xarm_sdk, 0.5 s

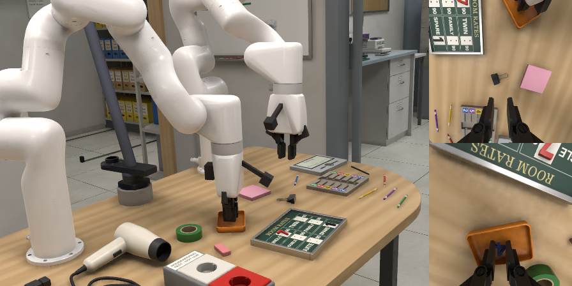R 341 -21 39, 0 0 -100, 33 -95 0, 16. L 396 188 144, 0 -9 -100, -100 2 0, 21. Camera 937 -922 490, -55 79 -25, 83 56 -6
right.set_servo_cartesian([341.1, -20.8, 38.6, 180.0, 0.3, 19.0])
right.set_gripper_position(151)
left.set_servo_cartesian([396.4, 187.5, 143.6, -180.0, -5.1, -90.9])
left.set_gripper_position(197)

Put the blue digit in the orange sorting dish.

right.set_servo_cartesian([341.1, -21.0, 36.2, 180.1, 0.1, 19.0])
right.set_gripper_position(248)
left.set_servo_cartesian([396.7, 187.2, 143.5, -180.1, -5.0, -91.0])
